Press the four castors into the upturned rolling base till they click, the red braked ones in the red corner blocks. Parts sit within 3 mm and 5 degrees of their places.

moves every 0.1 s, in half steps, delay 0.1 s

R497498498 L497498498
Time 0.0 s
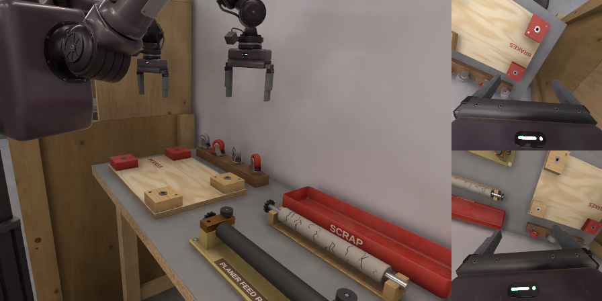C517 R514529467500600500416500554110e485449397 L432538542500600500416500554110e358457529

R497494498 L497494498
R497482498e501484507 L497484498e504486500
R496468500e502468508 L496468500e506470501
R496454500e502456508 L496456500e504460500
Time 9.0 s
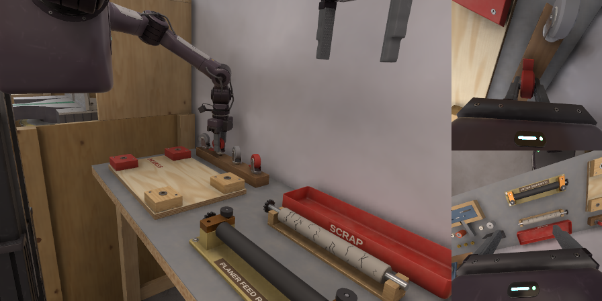C517 R542500366500600500459500591110e479420322 L496589544500600500559500581028e434480529

L482420504500504500500
L449436513499514502500e456456521
L417464525499522502500
L398490530498528499500
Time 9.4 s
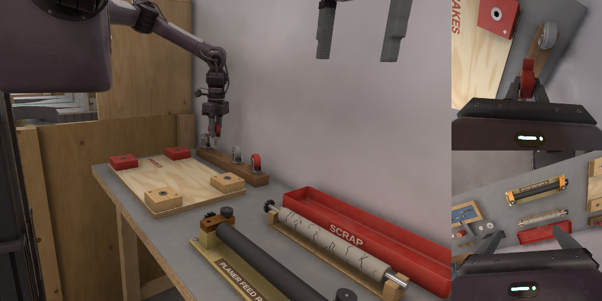C517 R542500365500600500459500591110e479420322 L488575546500600500564500577028e426471534

L395506532498528499500e409512522
L403510530500526500500e421512513
L416510524502524501500e433510508
L444506514502516501500e457512503
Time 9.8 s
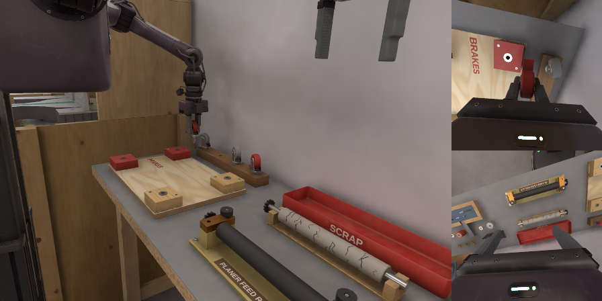C517 R542500366500600500459500591110e479420322 L467577553500600500579500562028e405470539

L468502507500508500500e477510501
L485498503500504500500
L491498500
L494498499500502500500
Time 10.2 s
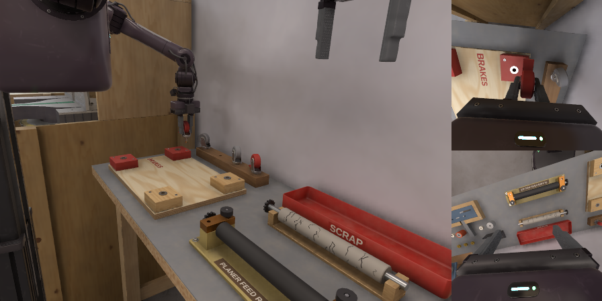C517 R542500366500600500459500591110e480420322 L460577556500600500582500557028e397472539

hold
L498496499500500500500
L499496497
hold
L499498497
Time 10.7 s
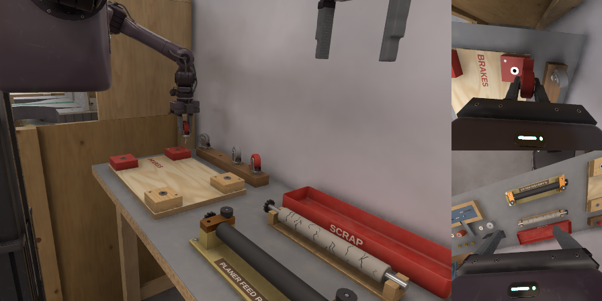C517 R542500366500600500459500591110e480420322 L460577556500600500583500556028e397472539

hold
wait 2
L484500491
L470504483
L463508479
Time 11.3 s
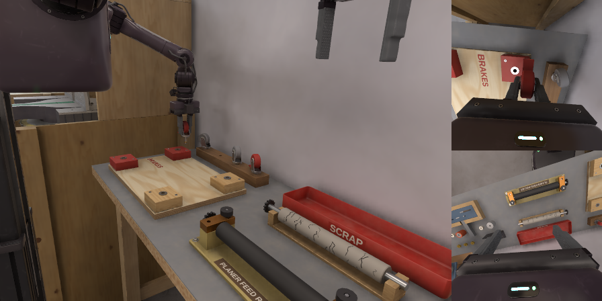C517 R542500366500600500459500591110e480420322 L459578555500600500583500556028e396472539

L468510480
L478510485
L489510491
L495514497
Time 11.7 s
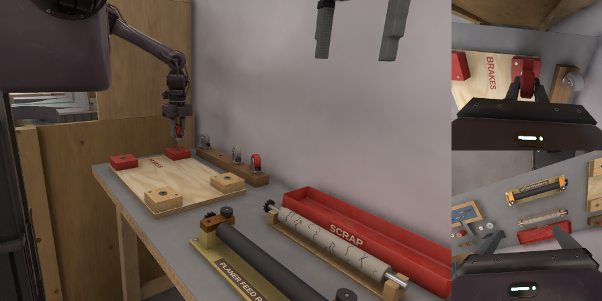C517 R542500365500600500459500591110e480420322 L453580551500600500583500556028e390473539

L498516499
L499516497
L499514497
L498514499
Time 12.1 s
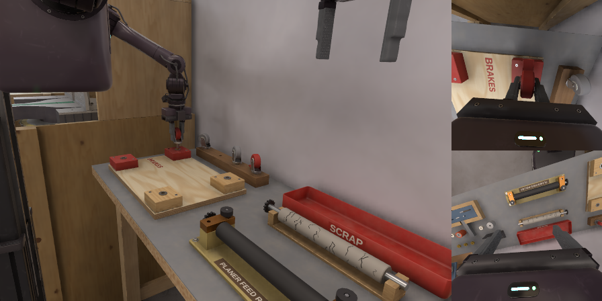C517 R542500366500600500459500591110e480420322 L452584551500600500583500556028e391474539

L498512499
L499510497
L499510497
L499512497
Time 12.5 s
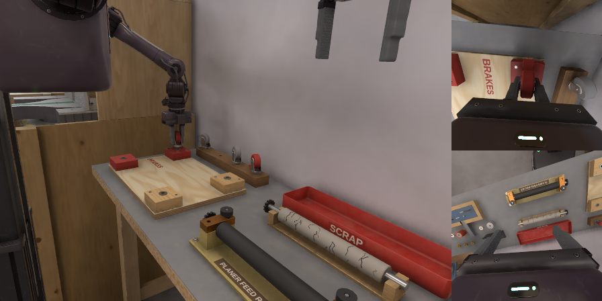C517 R542500366500600500459500591110e480420322 L452588551500600500583500556028e392475539

L498510499
L498510499
L497516498
L497522498
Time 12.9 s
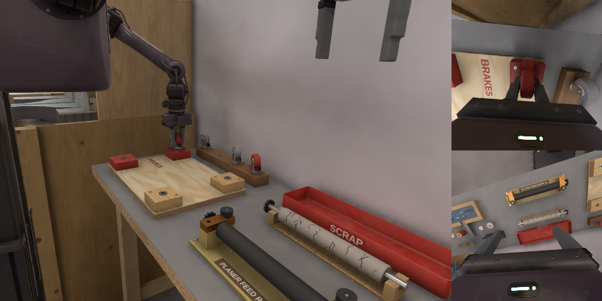C517 R542500365500600500459500591110e480420322 L452589551500600500583500556028e393476539

L497526498
L497528498
L497524498
L497510498
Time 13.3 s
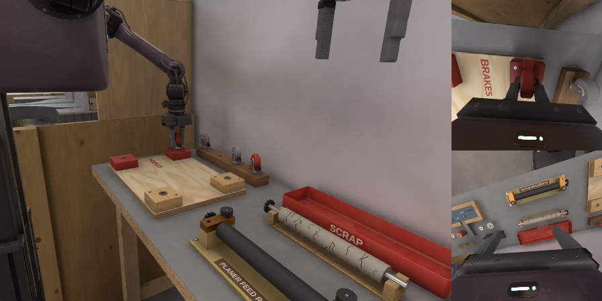C517 R542500365500600500459500591110e480420322 L452589551500600501583499557028e394476539

L497496498
L497492498
hold
hold
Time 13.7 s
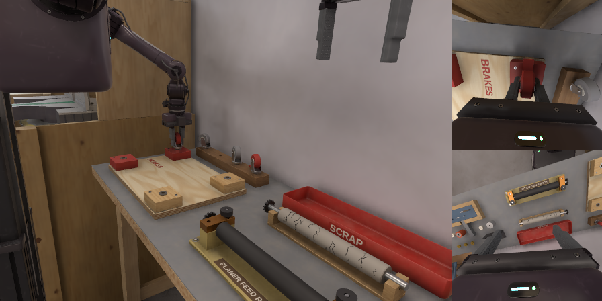C517 R542500366500600500459500591110e480420322 L452589551499600500583501556028e393476539

hold
hold
hold
L498480499
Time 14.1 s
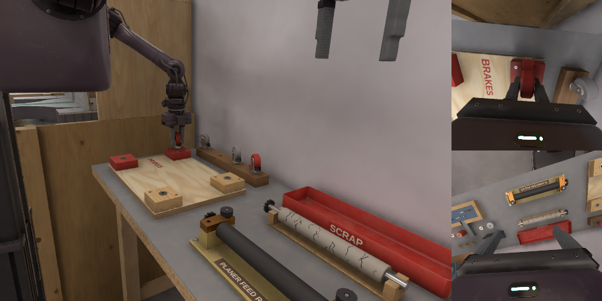C517 R542500365500600500459500591110e480420322 L452588551500600500583500556028e392476539

L500458500
L503448502
L512448507
L524466511
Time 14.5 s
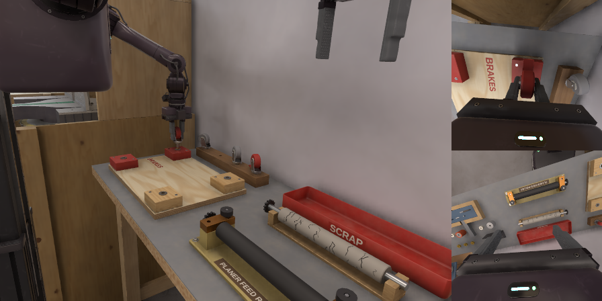C517 R542500366500600500459500591110e480420322 L453581552500600500583500556028e390474539

L534488517
L528500516
L517498510
L507496504
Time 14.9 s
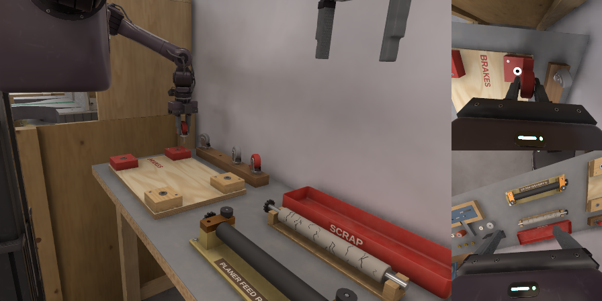C517 R542500366500600500459500591110e480420322 L459578555500600500583500556028e395473539

L500496500
L498498499
hold
L501498498
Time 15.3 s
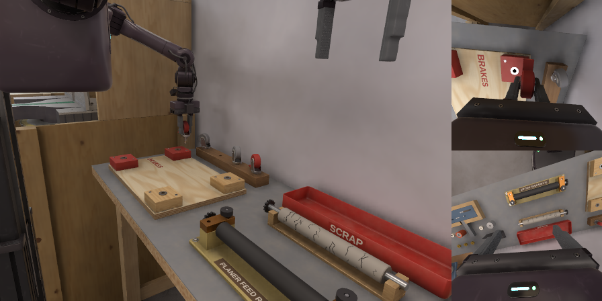C517 R542500365500600500459500591110e479420322 L460578556500600500583500556028e396473539

hold
hold
hold
hold
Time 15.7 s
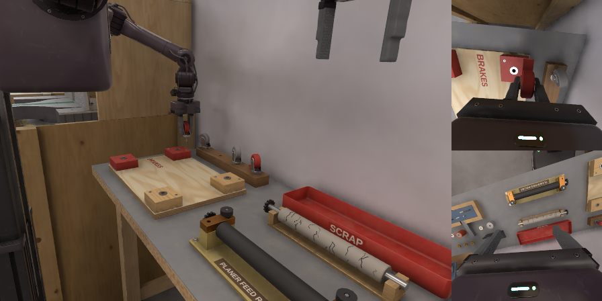C517 R542500366500600500459500591110e480420322 L460578556500600500583500556028e397473539

hold
hold
hold
hold
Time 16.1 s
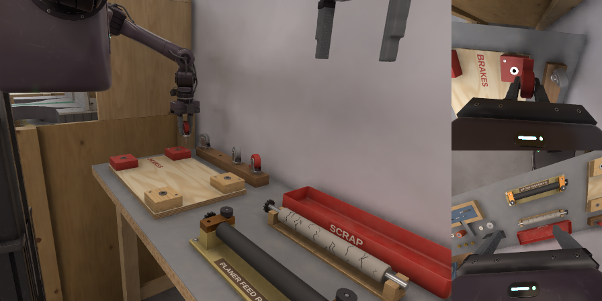C517 R542500366500600500459500591110e480420322 L460578556500600500583500556028e396473539

L485500489
L470502481
L463506477
L465508480
